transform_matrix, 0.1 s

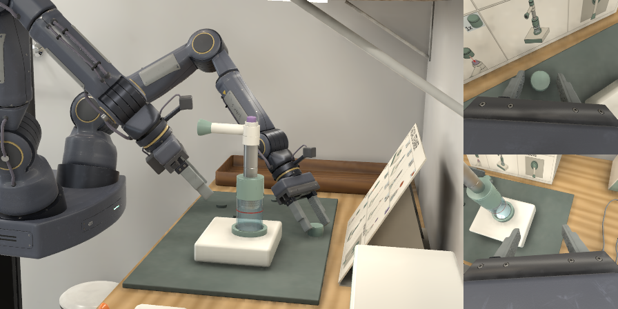R 494 -234 998, 60 29 -74, 43 -90 0, 74. L 667 100 840, 58 -33 -75, -49 -87 0, 57. Base. Camera 896 -1514 1343, -25 94 -21, 96 26 1
right matrix: 0.673 0.428 0.603 0.494 0.316 -0.904 0.288 -0.234 0.668 -0.003 -0.744 0.998; gripper: 0.074
left matrix: 0.652 -0.493 0.576 0.667 -0.366 -0.870 -0.330 0.100 0.664 0.004 -0.748 0.840; gripper: 0.057
base: 0.000 0.000 0.000

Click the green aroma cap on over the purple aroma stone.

right matrix: 0.673 0.428 0.603 0.494 0.317 -0.904 0.288 -0.234 0.668 -0.003 -0.744 0.998
left matrix: 0.651 -0.492 0.578 0.667 -0.366 -0.871 -0.329 0.100 0.665 0.003 -0.747 0.833
